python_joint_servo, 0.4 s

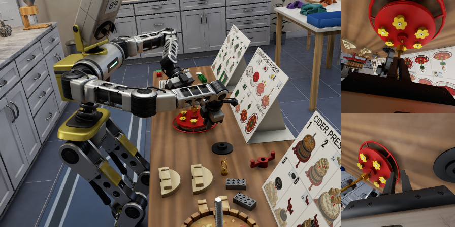R joints 84 19 -93 63 -65 80 4, 497 -37 838, -28 38 -88, 52 -71 -47, 16. L joints 89 53 -102 134 -140 48 -121, 420 66 900, 56 -50 -66, 66 75 0, 7. Torso joints 338. Base. Camera 688 -1250 1506, -24 86 -44, 97 22 -10
right.servo_j([1.459, 0.334, -1.618, 1.100, -1.138, 1.396, 0.067])
right.gripper.move(0.016)
left.servo_j([1.554, 0.929, -1.776, 2.344, -2.437, 0.840, -2.115])
left.gripper.move(0.007)
torso.move(0.338)
base.move(0.000, 0.000, 0.000)

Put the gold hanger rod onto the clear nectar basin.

left.servo_j([1.538, 0.934, -1.781, 2.345, -2.459, 0.838, -2.111])
left.gripper.move(0.000)
